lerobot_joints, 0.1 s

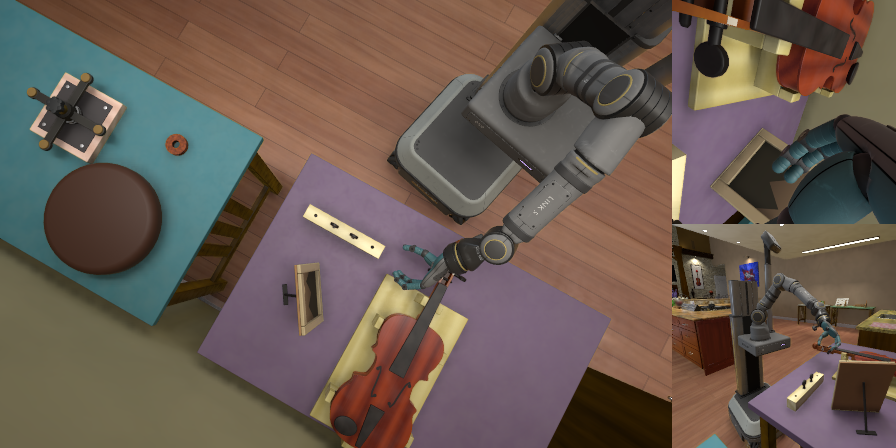R joints -48 30 -37 101 -57 24 17, 587 32 151, 26 -78 -56, 87 44 -22, 47, tips 13 5 105, 18 64 105, 4 66 105. Torso joints 426. Base. Camera 679 -85 1108, -6 -5 -100, -67 74 0
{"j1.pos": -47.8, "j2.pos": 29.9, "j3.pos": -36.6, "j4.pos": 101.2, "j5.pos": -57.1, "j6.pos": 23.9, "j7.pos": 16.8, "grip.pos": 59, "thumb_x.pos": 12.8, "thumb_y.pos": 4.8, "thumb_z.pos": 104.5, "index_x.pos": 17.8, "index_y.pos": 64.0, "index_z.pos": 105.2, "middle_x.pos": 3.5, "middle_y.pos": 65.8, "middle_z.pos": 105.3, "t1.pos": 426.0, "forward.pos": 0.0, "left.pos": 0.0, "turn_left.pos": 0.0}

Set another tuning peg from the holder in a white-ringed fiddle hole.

{"j1.pos": -40.0, "j2.pos": 34.1, "j3.pos": -39.4, "j4.pos": 100.3, "j5.pos": -55.9, "j6.pos": 14.7, "j7.pos": 20.9, "grip.pos": 45, "thumb_x.pos": 12.9, "thumb_y.pos": 14.7, "thumb_z.pos": 104.5, "index_x.pos": 17.9, "index_y.pos": 60.5, "index_z.pos": 105.2, "middle_x.pos": 3.4, "middle_y.pos": 61.9, "middle_z.pos": 105.2, "t1.pos": 426.0, "forward.pos": 0.0, "left.pos": 0.0, "turn_left.pos": 0.0}
